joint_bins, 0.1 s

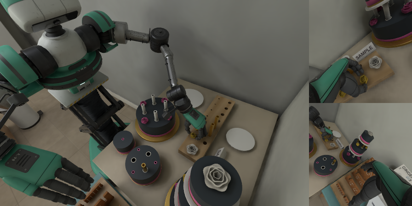R joints 57 60 -19 108 74 -90 6, 519 -294 314, 1 0 -100, 91 41 1, 96, tips 15 -12 123, 21 106 124, 4 106 125, -13 107 122, -28 104 102. L joints 86 35 -96 80 48 -54 63, 644 138 54, -1 0 -100, -100 -2 1, 31, tips 16 -23 124, 24 -70 125, 6 -69 126, -10 -41 66, -21 -39 59. Torso joints 223. Base. Camera 796 -237 678, -49 50 -71, 78 62 -11

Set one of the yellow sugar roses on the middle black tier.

128 128 128 128 128 128 128 255 128 128 128 128 128 128 128 128 128 128 128 128 128 128 128 128 128 128 128 128 128 128 60 128 127 128 128 129 128 128 129 128 128 128 128 128 128 128 128 128 128 128
